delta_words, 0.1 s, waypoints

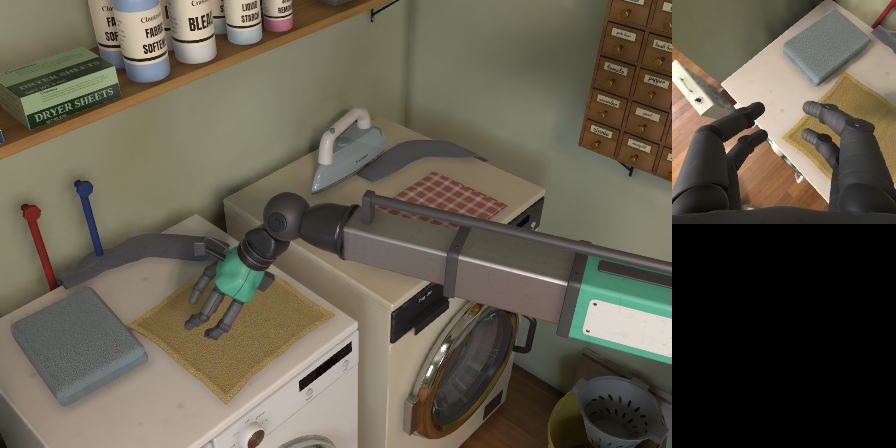R -235 844 875, -61 79 -3, -5 0 100, 42, tips 18 -29 147, 18 29 146, -18 29 146, -18 -28 146. Camera 1062, -1 60 80, 100 2 0

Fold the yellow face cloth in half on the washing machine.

R down 58 tipaway 0 open 1t500500500i500500500m500500500r500500500
